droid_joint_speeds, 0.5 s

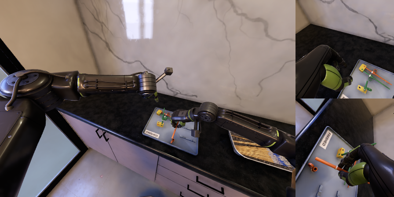R joints 52 64 -59 121 65 -57 -4, 449 -216 118, 16 -13 -98, 60 80 0, 3, tips 15 37 124, 24 55 126, 6 55 125, -10 43 55, -22 42 51. L joints 105 10 -98 95 60 -74 122, 534 -92 268, 16 -42 -90, -94 -35 0, 13, tips 15 -27 124, 15 -66 125, 6 -44 74, -10 -40 66, -21 -39 60. Torso joints 451. Base. Camera 109 -11 606, 78 -8 -62, -10 -100 0

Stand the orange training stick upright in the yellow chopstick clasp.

[0.13, -0.54, -0.19, 0.39, -1.13, -0.86, 0.67, 1.00, 0.000, 0.000, 0.000, 0.000, 0.000, 0.000, 0.000, 0.000, 0.000, 0.000, 0.000, 0.000, 0.000, 0.000, 0.000, 0.00, 0.00, 0.00, 0.00, 0.00, 0.00, 0.00, 0.87, 0.000, 0.000, 0.000, 0.000, 0.000, 0.000, 0.000, 0.000, 0.000, 0.000, 0.000, 0.000, 0.000, 0.000, 0.000, 0.000, 0.000, 0.000, 0.000]
